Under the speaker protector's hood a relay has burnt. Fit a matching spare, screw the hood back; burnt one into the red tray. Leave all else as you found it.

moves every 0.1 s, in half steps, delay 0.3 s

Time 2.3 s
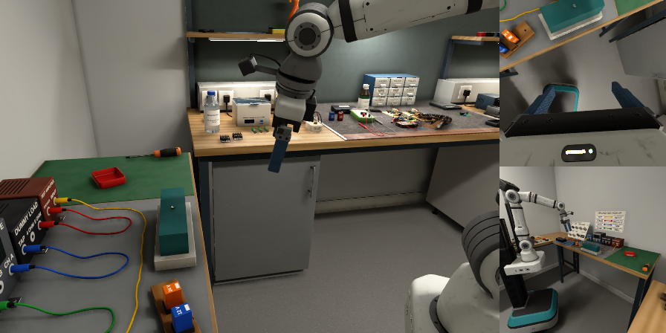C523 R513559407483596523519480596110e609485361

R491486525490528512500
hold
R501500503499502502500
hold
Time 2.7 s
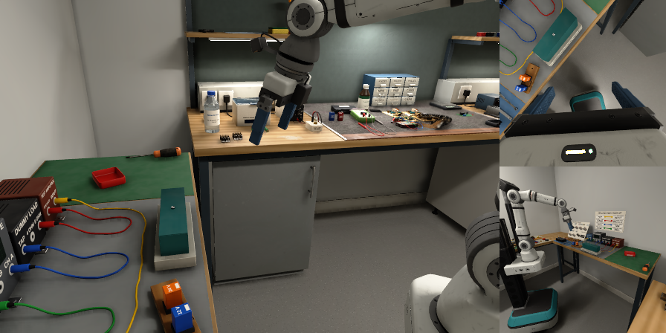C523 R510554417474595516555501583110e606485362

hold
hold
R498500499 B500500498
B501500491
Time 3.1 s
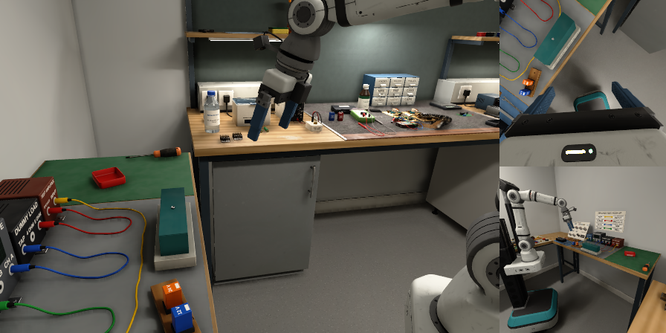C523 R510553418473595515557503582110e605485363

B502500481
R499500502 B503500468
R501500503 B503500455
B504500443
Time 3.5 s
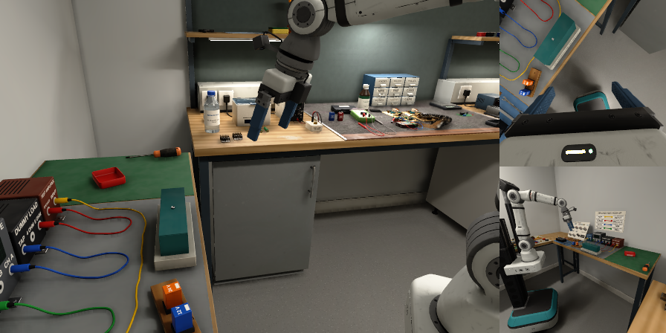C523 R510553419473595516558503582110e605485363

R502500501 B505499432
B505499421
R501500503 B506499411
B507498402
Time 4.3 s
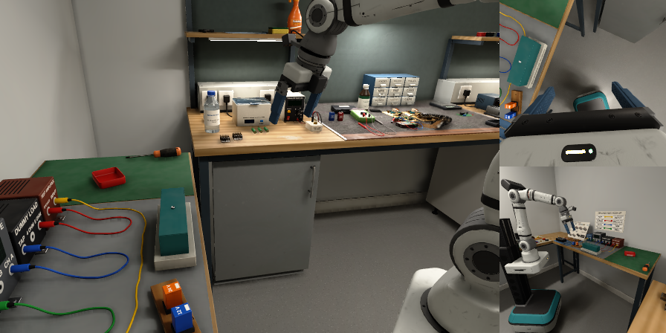C523 R526553448478595522577503564110e603485368

B507497383
B507495383
B509490394
B505494400
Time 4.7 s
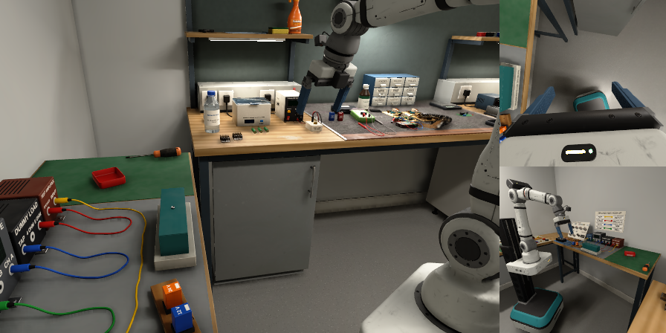C523 R549554470485595526591503542110e603485373

B505492401
B508487415
B505491427
R489494488 B503491430
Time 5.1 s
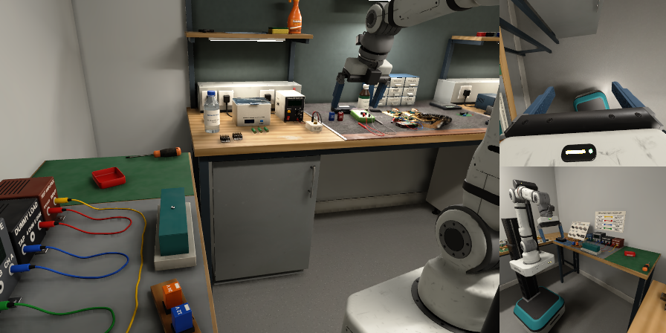C523 R573554483491595529598503520110e603485377

B503487441
B500488446
B500488449
B501486458
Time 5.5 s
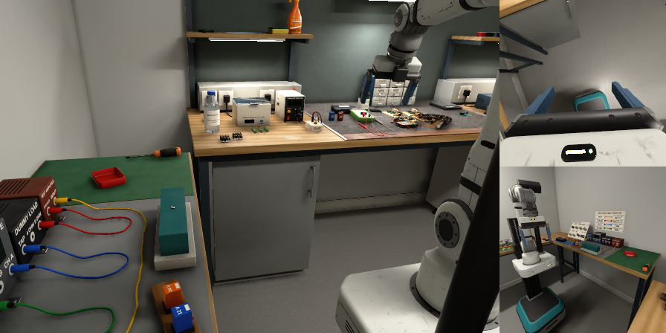C523 R596552491498595532600503500110e605485382

B500486467
R495500497 B500486478
B502485486
R501502503 B507485491
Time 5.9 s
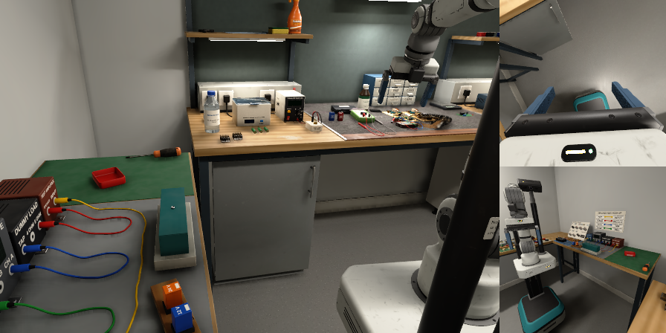C523 R610553494501595531599503489110e606485383

R497500501 B513485495
B521486502
B528487511
B534488516
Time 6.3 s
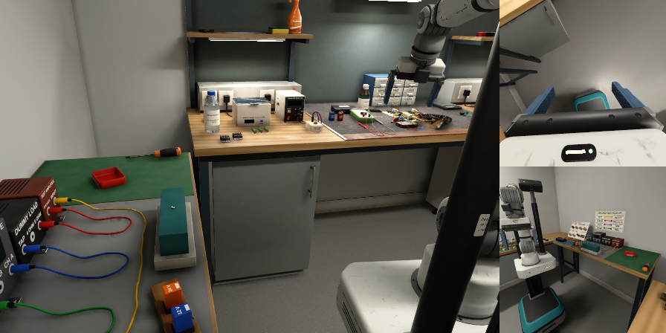C523 R615553494502595531599503485110e606485384

B539488518
B544489518
B549490518
B553490519
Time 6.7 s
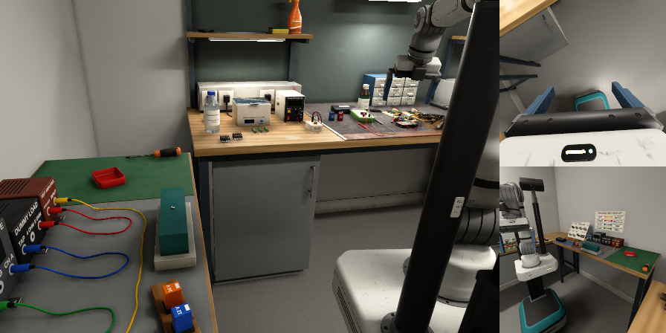C523 R618553506503595531598503482110e606485395

B555491519
B557492519
B559493519
B560494519
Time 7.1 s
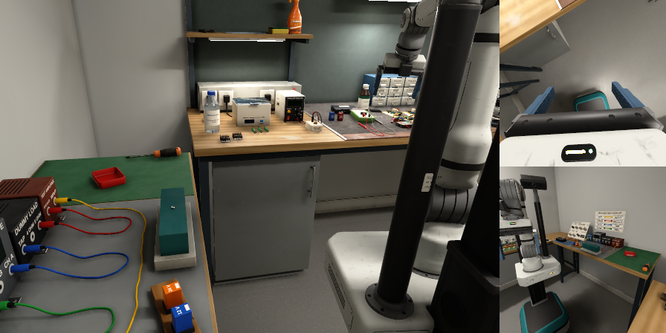C523 R617553523503595531598503482110e605485413

B559494519
B557495519
B555496519
B553497519
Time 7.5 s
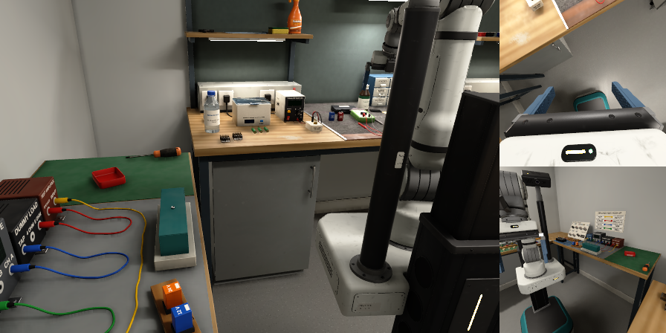C523 R615553550503595531598503482110e604485437

B549497519
B544498520
B539498520
B534499520
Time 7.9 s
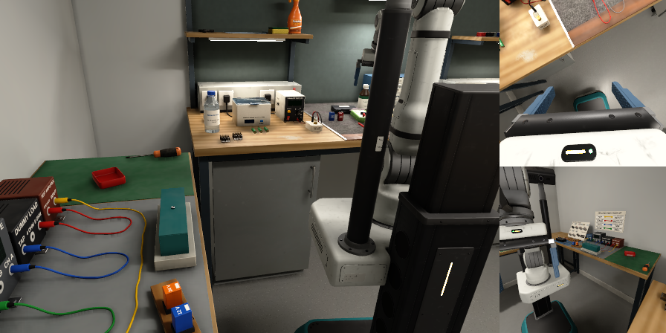C523 R614553572503595531598503482110e603485459

B528499519
B521499519
B514500517
B507500515
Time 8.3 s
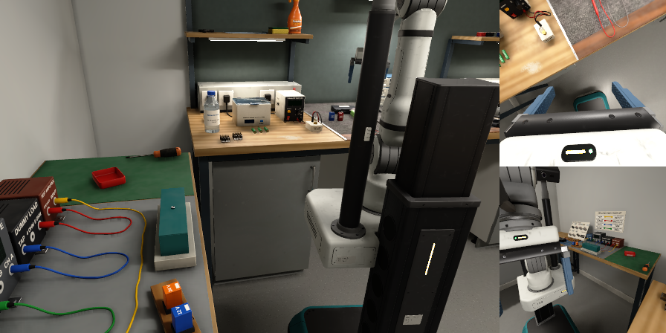C523 R613554586503595531598503482110e602485476

B503500514
B501501516
B502501521
R499500502 B503501528
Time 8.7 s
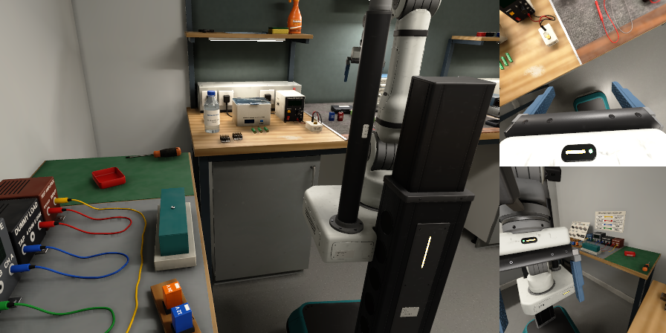C523 R610553592502595531599503484110e601485482

B504501536
B504501545
R498500499 B505501555
B506502563
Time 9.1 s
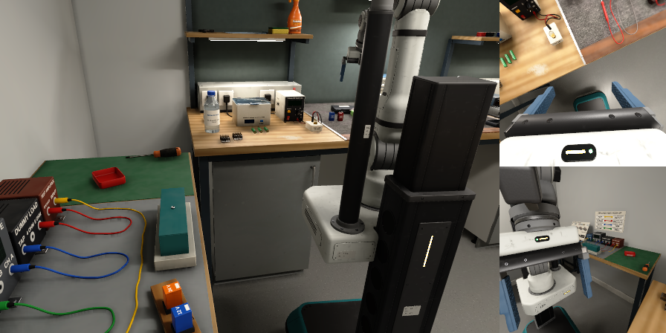C523 R606553593501595531599503487110e601485483

B508502571
R500500500 B509502579
B510503586
B510503592
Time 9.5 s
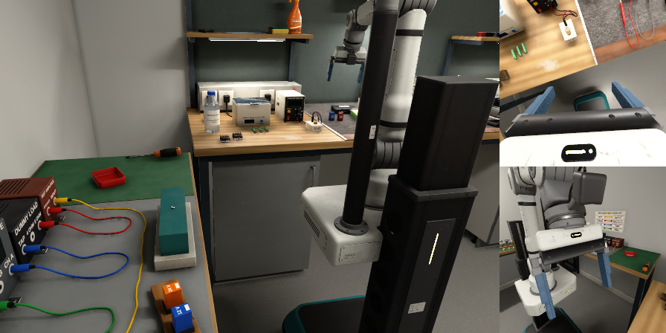C523 R592553595498595531600503498110e599485485

R500500500500498500500 B510504599
R498500499 B511505605
B512506609
B512506612
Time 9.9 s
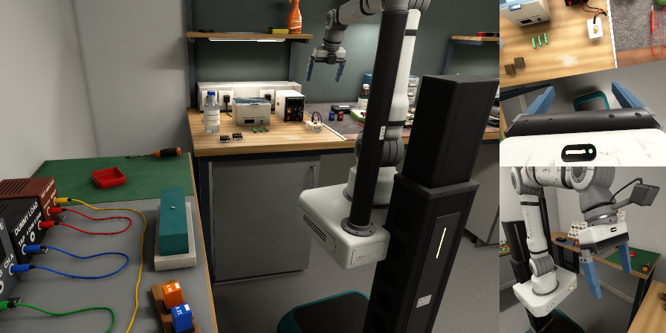C523 R573553595493595530599503513110e596485487

B513508613
B513508613
B513509615
B515512611
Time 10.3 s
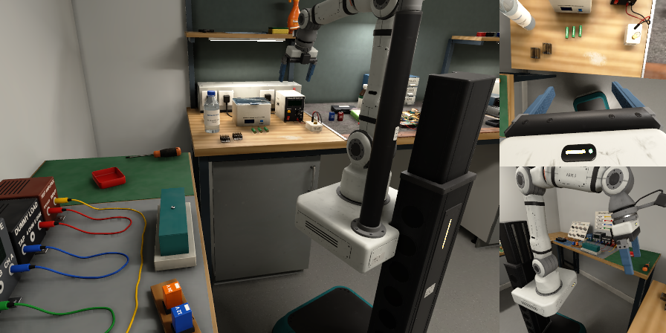C523 R544553590486595528593503536110e591485490

B513510608
B512510606
R504498500 B514514601
B514514598
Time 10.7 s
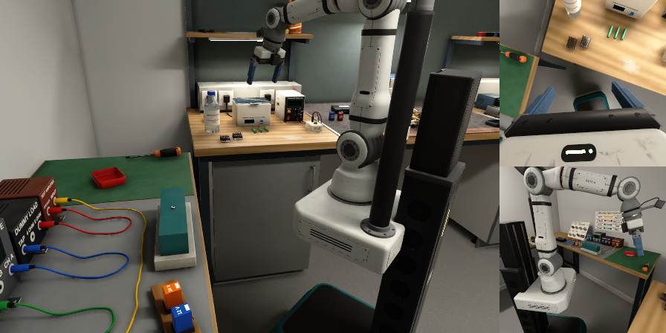C523 R508554572479595523578502562110e584485492

B512511595
B514515589
B514516581
R497502501 B510511574
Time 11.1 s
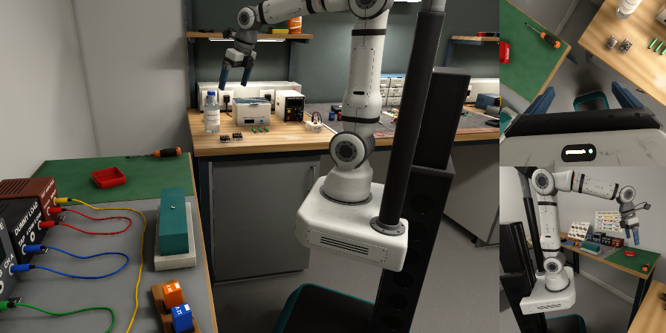C523 R485554552475595517561502579110e578485492

B511515573
B511517565
R495504497 B507513559
B506515558
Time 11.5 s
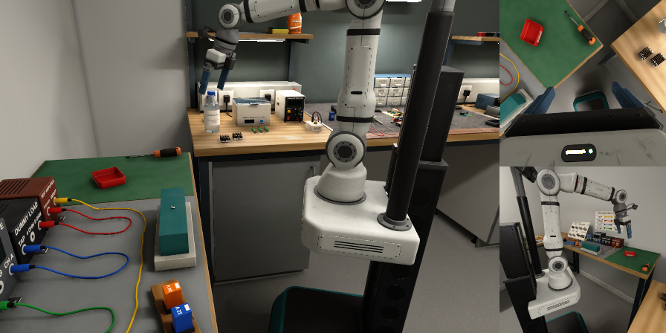C523 R467553524470595509537503593110e572485491

B506517553
B503516551
R506496509 B504517548
B503519538
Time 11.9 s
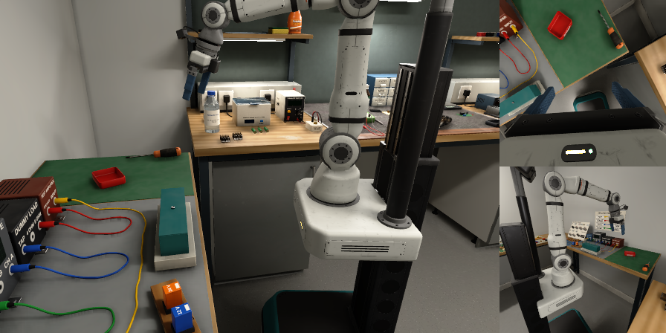C523 R456553503469595504521503598110e566485488

B501518530
R503498507500502500500 B499518524
B499519520
B498519515
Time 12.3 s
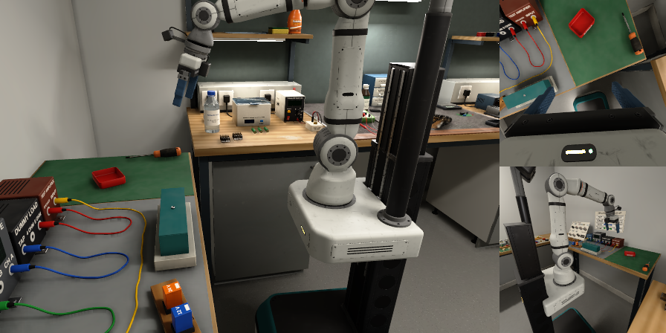C523 R452554488469595501510503599110e563485486

hold
R501500503
hold
hold
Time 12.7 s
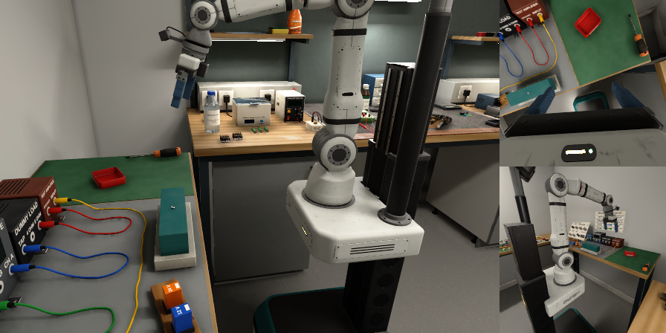C523 R452553484469595500507502600110e562485486

hold
hold
R495514523503498499460 B500500500
R490530548504498498460
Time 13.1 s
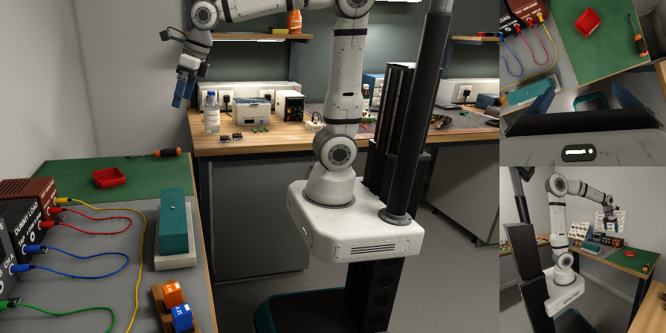C523 R452553484469595500507502600110e562485486

R483548575507496497460
R479558591508494498460
R477564602510492499467
R476566604511492498500
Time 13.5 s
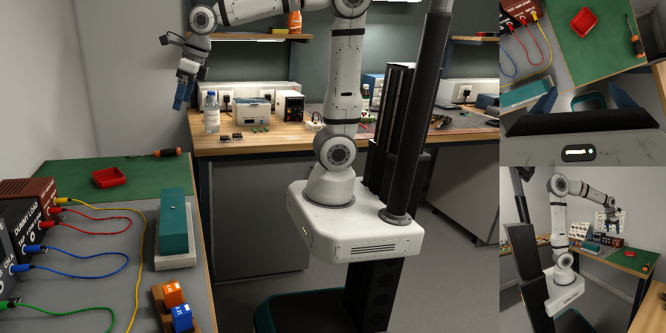C523 R451556488470595501506501600099e560485486

R476566604511492498500
R476566604512490500500
R475566605509488501500
R474566602506488502500
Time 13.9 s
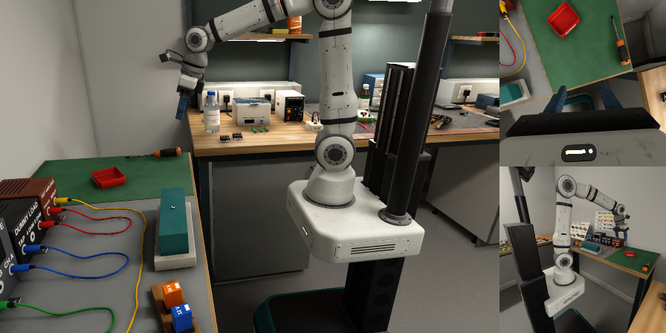C523 R446571511471596505500494600058e551485488

R473566601502488504500
R474566600497486505500
R475564598490482508500
R475562591485482509500
